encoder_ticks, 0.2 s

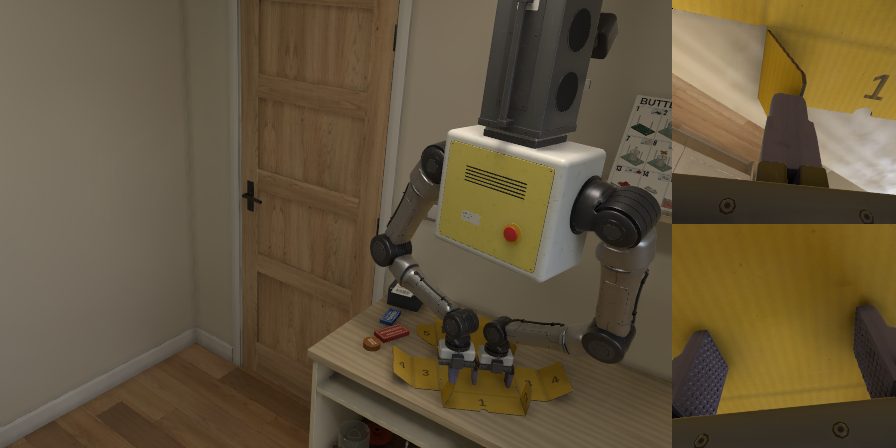R joints 22 2 -98 73 23 -69 45, 191 76 15, 0 0 -100, 71 -71 0, 89. L joints 5 34 -98 112 1 -78 141, 32 106 82, 0 0 -100, 70 -71 0, 0. Torso joints 761. Base. Camera -1137 -660 1076, 62 69 -38, 76 -65 6
2302,2074,932,2878,2314,1262,2560,89,2107,2433,937,3327,2059,1159,3649,0,761,0,0,2048

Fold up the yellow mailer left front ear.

2298,2071,930,2858,2312,1276,2557,89,2096,2453,934,3366,2043,1138,3653,1,760,0,0,2048
